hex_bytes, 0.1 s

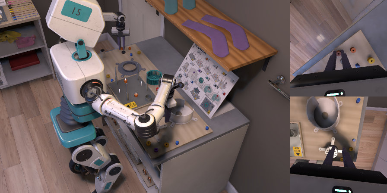R 113 1197 1094, 0 100 0, 39 0 -92, 31. L -173 1313 1917, 0 100 0, 100 0 -4, 20. Base. Camera 2142, 0 69 72, 100 0 0

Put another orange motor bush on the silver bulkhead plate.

800800800800800800C1A7FA8007E0800800800FE7800800800
